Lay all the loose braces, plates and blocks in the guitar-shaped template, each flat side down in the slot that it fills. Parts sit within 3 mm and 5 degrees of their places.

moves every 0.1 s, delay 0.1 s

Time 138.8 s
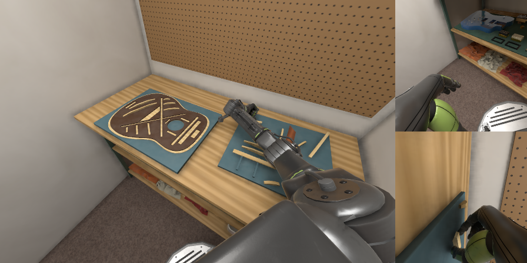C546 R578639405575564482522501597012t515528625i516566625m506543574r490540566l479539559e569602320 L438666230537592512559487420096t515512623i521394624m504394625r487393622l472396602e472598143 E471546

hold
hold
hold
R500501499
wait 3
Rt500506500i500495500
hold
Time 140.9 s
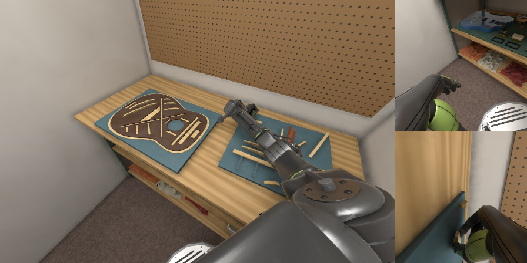C546 R578639404575564483522501598001t515536625i516559626m507544569r490541561l478540555e569602319 L438666230537592512559487420096t515512623i521394624m504394625r487393622l472396602e472598143 E471546

R499491500501500502500
R500490500502500507500
R501492499503500512500
R502493499504500516500
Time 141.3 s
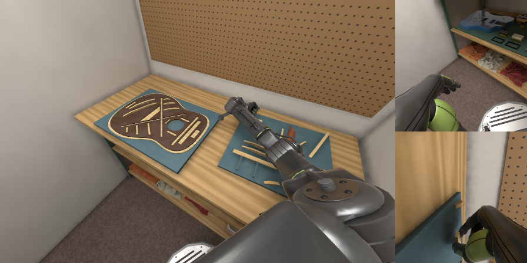C546 R578635405570570484522500598001t515536625i516559626m507544568r490541561l478540555e572601319 L438666230537592512559487420096t515512623i521394624m504394625r487393622l472396602e472598143 E471546

R502494499504500517500
R502493500504500517500e517496494
R501494500504500517500
R502494499504501518500
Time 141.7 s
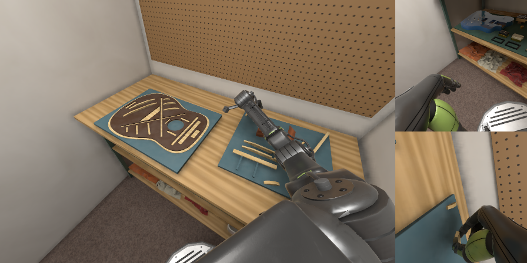C546 R578633405553584488522500598001t515536625i516559626m507544568r490541561l478540555e578601316 L438666230537592512559487420096t515512623i521394624m504394625r487393622l472396602e472598143 E471546

R502495499504501518500
R502495499504500517500
R502495499504499517500
R502494499504500517500
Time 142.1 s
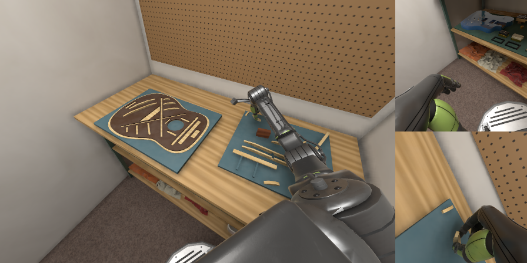C546 R578631404525597494522500597001t515536625i516559626m507544568r490541561l478540555e585601312 L438666230537592512559487420096t515512623i521394624m504394625r487393622l472396602e472598143 E471546

R502496499504500517500
R501498500504500517500
R502499500504500517500
R502500499504500517500
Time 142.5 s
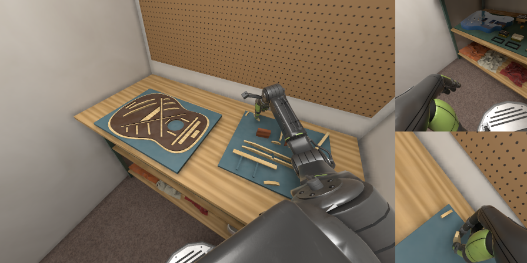C546 R578629405503600499522500598001t515536625i516559626m507544568r490541561l478540555e587602309 L438666230537592512559487420096t515512623i521394624m504394625r487393622l472396602e472598143 E471546

R502500499504500517500
R502500499504500518500
R502501499504500517500
R502501500504500517500
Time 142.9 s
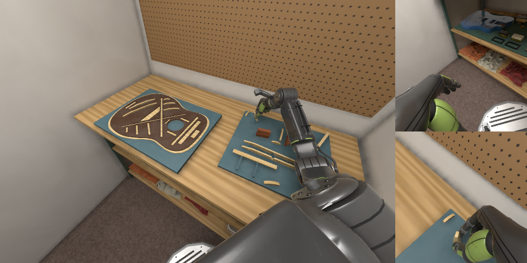C546 R578629405476597505522500598001t515536625i516559626m507544568r490541561l478540555e588604305 L438666230537592512559487420096t515512623i521394624m504394625r487393622l472396602e472598143 E471546

R502501500504500517500
R502501499504501517500
R502502499504501517500
R502503499505500517500
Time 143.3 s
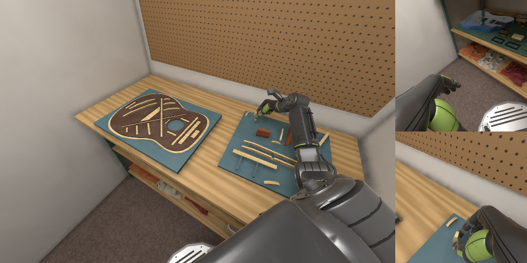C546 R579629405452587511523500597001t515536625i516559626m507544568r490541561l478540555e587607303 L438666230537592512559487420096t515512623i521394624m504394625r487393622l472396602e472598143 E471546

R502502500505500517500
R501502500504500517500
R501502500504500517500
R501503499504500517500
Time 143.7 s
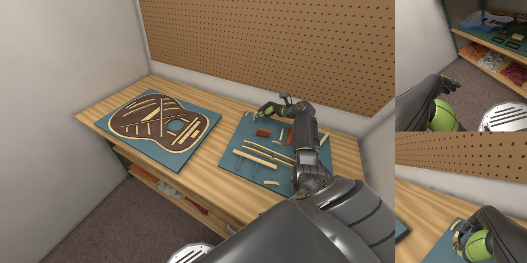C546 R579629405431571516523500597001t515536625i516559626m507544568r490541561l478540555e585609302 L438666230537592512559487420096t515512623i521394624m504394625r487393622l472396602e472598143 E471546

R501503499504500516500
R501502500503500514500
R500502500502500511500
R499501500502500508500
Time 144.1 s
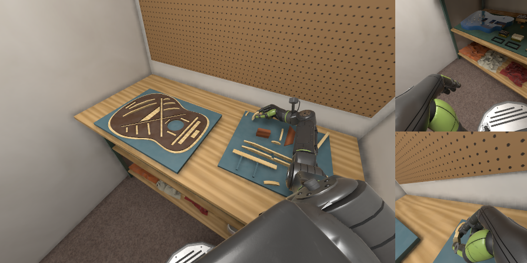C546 R579629405416551519522500597001t515536625i516559626m507544568r490541561l478540555e583610304 L438666230537592512559487420096t515512623i521394624m504394625r487393622l472396602e472598143 E471546

R499501500501500504500t501506498m500500499r500501499l501500499
hold
R500500500500500500500
hold
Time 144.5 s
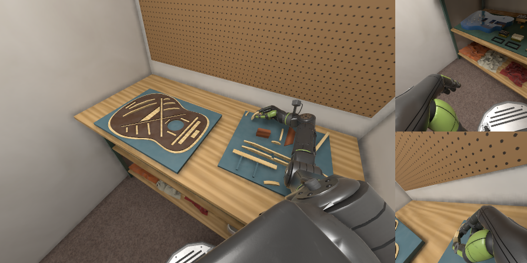C546 R578629405413544520522500597000t515536624i516559626m507544568r490541560l479541554e582610304 L438666230537592512559487420096t515512623i521394624m504394625r487393622l472396602e472598143 E471546

hold
R499504500
R499507500
R499507500
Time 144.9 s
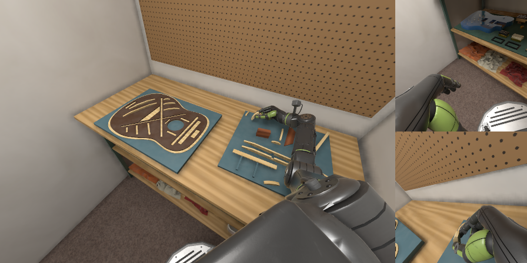C546 R578630405413544520522500597000t515536624i516559626m507544568r490542560l479540554e582610305 L438666230537592512559487420096t515512623i521394624m504394625r487393622l472396602e472598143 E471546

R500504500
R503503499
R506502498
R507502498
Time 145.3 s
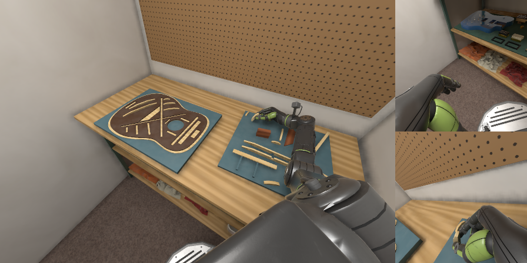C546 R579632404413544520522500597000t515536624i516559626m507544568r490542560l479540554e582610305 L438666230537592512559487420096t515512623i521394624m504394625r487393622l472396602e472598143 E471546

R507502498
R507502498500500499500
R508502498500500498500
R508502498499500496500
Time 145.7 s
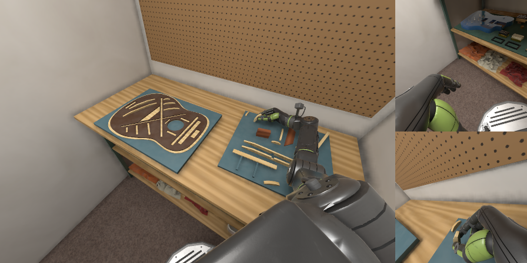C546 R583633404413545520522500597000t515536624i516559626m507544568r490542560l479540554e583608305 L438666230537592512559487420096t515512623i521394624m504394625r487393622l472396602e472598143 E471546

R507502498499500495500
R506503498498500494500
R506503498498500493500
R506503499498500493500
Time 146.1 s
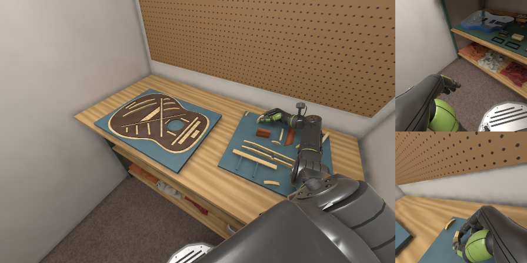C546 R586634403417552519522501597000t515536624i516559626m507544568r490542560l479540554e585607305 L438666230537592512559487420096t515512623i521394624m504394625r487393622l472396602e472599143 E471546

R505503499499500493500
R502502499499500495500
R500501499
hold
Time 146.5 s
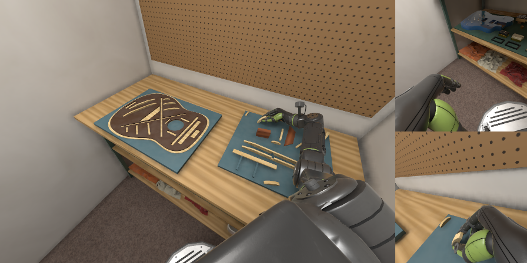C546 R589635402421559518522500597000t516536624i516559626m507544568r490542560l479540554e587607304 L438666230537592512559487420096t515512623i521394624m504394625r487393622l472396602e472598143 E471546

hold
R502502500500499500500
R505502499499499500500
R506502498
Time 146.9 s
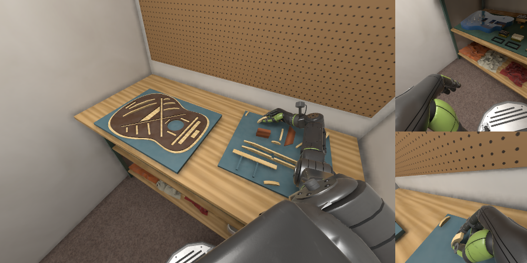C546 R589635402421559517522501598000t516536624i516559626m507544568r490542560l479540554e587606304 L438666230537592512559487420096t515512623i521394624m504394625r487393622l472396602e472599143 E471546

R505503499
R505503499500500499500
R505502499500500497500
R505503499499500495500
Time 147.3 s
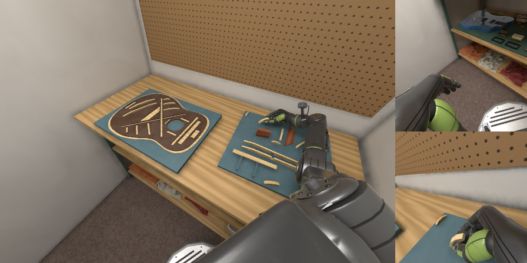C546 R592636402422560517521501598000t516536624i516559626m507544568r490542560l479540554e588605305 L438666230537592512559487420096t515512623i521394624m504394625r487393622l472396602e472598143 E471546

R504503499499500495500
R504503499499500495500
R503503498498500495500
R503503498498500494500
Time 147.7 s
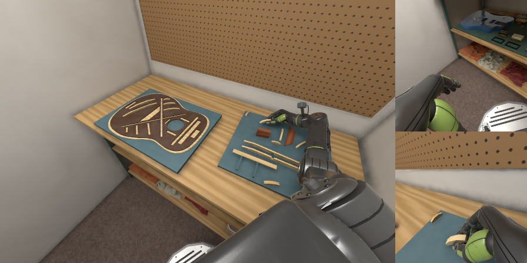C546 R595638401426566516521501598000t516536624i516559626m507544568r490542560l479540554e589604305 L438666230537592512559487420096t515512623i521394624m504394625r487393622l472396602e472598143 E471546

R503503499499500493500
R502503500499500492500
R502503499498500492500
R502503499498500492500t501505499
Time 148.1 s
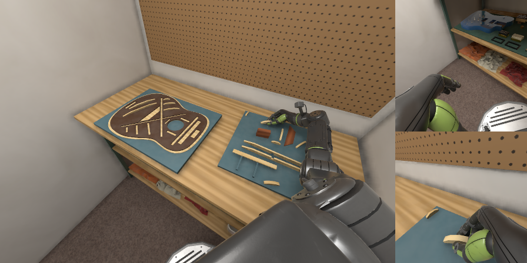C546 R596639401434574514522501598000t516536624i516559626m507544568r490542560l479540554e590604303 L438666230537592512559487420096t515512623i521394624m504394625r487393622l472396602e472599143 E471546

R501503499498500492500
R500502500499500494500
hold
hold
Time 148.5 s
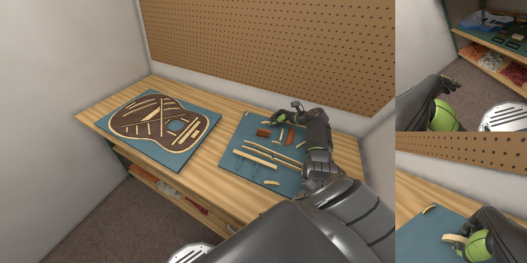C546 R597640400441580513522501598001t517536625i516559626m507544568r490542560l479540554e591605302 L438666230537592512559487420096t515512623i521394624m504394625r487393622l472396602e472598143 E471546

R500503500t499504499i500496499
R500504500t500501500i500499500
R500505500499500500500t500499500i500501500
Rt500497500i500504500
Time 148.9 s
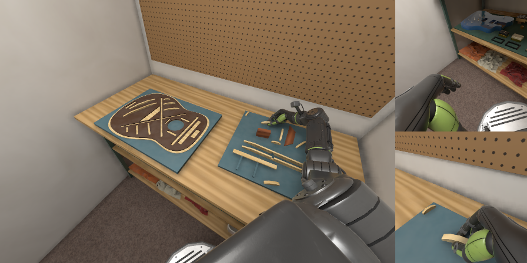C547 R598640400441580513522500597001t517535625i516558626m507544568r490542560l479540554e591605301 L437667230537592512558487420096t515512623i521394624m504394625r487393622l472396602e471599143 E471546

Rt499495500i499506500
Rt498491500i498510500m500500502r500500502l500500502
R499503499t497490500i498511501r500499504l500499504
R499502499t497491500i498511501m500500502r500499505l500499504
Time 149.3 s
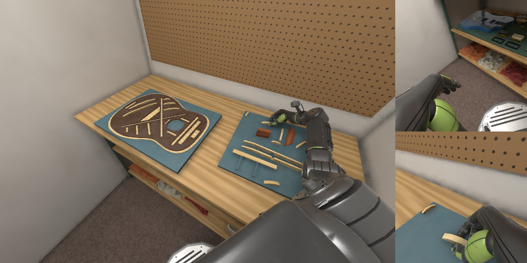C546 R598640400441580512522501598009t517529624i516563625m507544569r490541562l479540556e591604302 L438666230537592512559487420096t515512623i521394624m504394625r487393622l472396602e472599143 E471546

R499498500499500498500t497493500i498509501m500500502r500499503
R498494500499500495500t497496500m500500502r500500502
R497488501498500489500t499501500i499503500m500500502l500500501
R495484501497500484500t501504500i501497500m499500502
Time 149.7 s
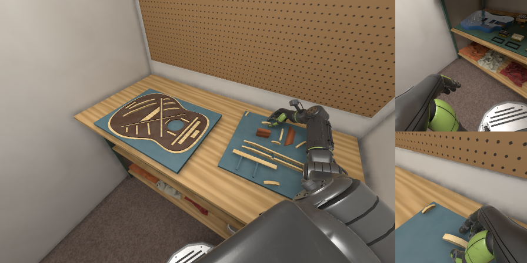C546 R598638400446583511522501598020t514523624i514571626m507544571r490540565l479539559e592604302 L438666230537592512559487420096t515512623i521394624m504394625r487393622l472396602e472598143 E471546

R495483501496500482500i501495500m499500502
R495485500495500482500m500500502
R495487501495500483500
R495489501496500483500m500500501
